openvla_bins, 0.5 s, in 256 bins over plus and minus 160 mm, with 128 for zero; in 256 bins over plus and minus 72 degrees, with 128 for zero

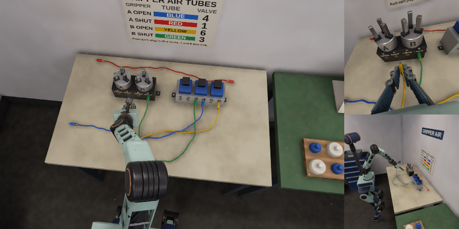R -195 -37 1178, -5 -35 94, 100 -5 3, 14. Base. Camera 1186, 1 -38 -92

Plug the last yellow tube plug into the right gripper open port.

142 124 162 128 135 144 0 128 128 128
